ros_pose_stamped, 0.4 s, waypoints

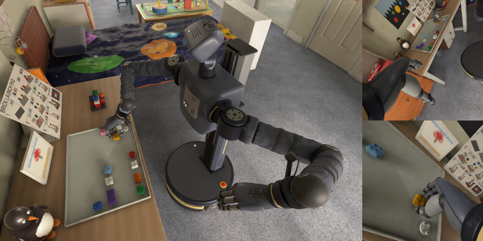R 480 -189 29, 0 0 -100, 98 -17 0, 19, tips 15 22 124, 15 69 125, 7 43 74, -10 40 66, -21 39 60. L 222 470 284, 0 0 -100, -71 70 0, 96, tips 15 12 123, 21 -106 124, 4 -106 125, -13 -107 122, -28 -104 102. Base. Camera 499 571 902, -33 -58 -74, -88 48 2
right_pose: {position: {x: 0.4805, y: -0.1891, z: 0.0295}, orientation: {x: -0.766, y: -0.642, z: -0.002, w: 0.001}}
right_gripper: {position: 0.0191}
right_thumb: {thumb_x: 0.0150, thumb_y: 0.0222, thumb_z: 0.1242}
right_index: {index_x: 0.0153, index_y: 0.0691, index_z: 0.1254}
right_middle: {middle_x: 0.0066, middle_y: 0.0433, middle_z: 0.0739}
right_ring: {ring_x: -0.0100, ring_y: 0.0402, ring_z: 0.0658}
right_little: {little_x: -0.0210, little_y: 0.0388, little_z: 0.0596}
left_pose: {position: {x: 0.2222, y: 0.4701, z: 0.2842}, orientation: {x: -0.384, y: 0.923, z: -0.002, w: 0.000}}
left_gripper: {position: 0.0960}
left_thumb: {thumb_x: 0.0151, thumb_y: 0.0120, thumb_z: 0.1231}
left_index: {index_x: 0.0211, index_y: -0.1057, index_z: 0.1242}
left_middle: {middle_x: 0.0040, middle_y: -0.1062, middle_z: 0.1253}
left_ring: {ring_x: -0.0125, ring_y: -0.1069, ring_z: 0.1216}
left_little: {little_x: -0.0281, little_y: -0.1044, little_z: 0.1022}
base: {forward: 0.0000, left: 0.0000, turn_left: 0.000}

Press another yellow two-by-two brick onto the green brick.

right_pose: {position: {x: 0.4810, y: -0.1889, z: 0.0273}, orientation: {x: -0.766, y: -0.643, z: -0.002, w: 0.000}}
right_gripper: {position: 0.0005}
right_thumb: {thumb_x: 0.0166, thumb_y: 0.0428, thumb_z: 0.1189}
right_index: {index_x: 0.0182, index_y: 0.0479, index_z: 0.1187}
right_middle: {middle_x: 0.0066, middle_y: 0.0433, middle_z: 0.0719}
right_ring: {ring_x: -0.0100, ring_y: 0.0402, ring_z: 0.0638}
right_little: {little_x: -0.0210, little_y: 0.0388, little_z: 0.0576}
left_pose: {position: {x: 0.2224, y: 0.4702, z: 0.2841}, orientation: {x: -0.384, y: 0.923, z: -0.002, w: 0.000}}
